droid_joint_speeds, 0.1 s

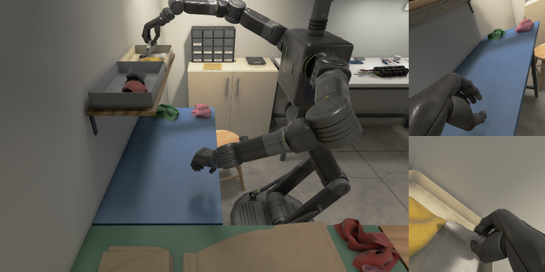R joints 116 36 -115 55 98 -49 19, 696 -323 1224, 18 1 -98, 98 2 18, 2, tips 16 42 122, 20 58 124, 4 59 124, -13 56 122, -28 58 110. L joints 94 72 -130 101 -27 20 110, 414 285 902, 0 -28 -96, -71 67 -20, 22, tips 15 -28 125, 21 -65 125, 4 -66 126, -13 -66 122, -28 -68 109. Torso joints 368. Base. Camera 431 1033 1538, -1 -84 -55, -100 1 0

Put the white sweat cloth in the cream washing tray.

[0.01, -0.08, 0.00, -0.14, -0.05, 0.22, -0.02, 1.00, -0.004, 0.013, 0.001, 0.000, 0.000, 0.000, 0.000, 0.000, 0.000, 0.000, 0.000, 0.000, 0.000, 0.000, 0.000, 0.01, 0.00, -0.01, 0.00, 0.00, 0.00, 0.00, 0.77, 0.000, 0.000, 0.000, 0.000, 0.000, 0.000, 0.000, 0.000, 0.000, 0.000, 0.000, 0.000, 0.000, 0.000, 0.000, -0.001, 0.000, 0.000, 0.00]
